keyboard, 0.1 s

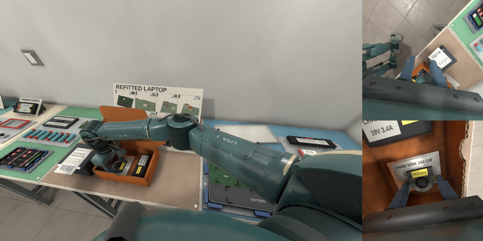R -285 493 283, 1 100 0, -14 1 -99, 61. L -464 231 141, 0 100 1, -36 -1 93, 34. Base. Head -20 40. Camera 521, 0 64 77, 100 0 0

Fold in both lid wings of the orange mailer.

R> d1 r1 z6
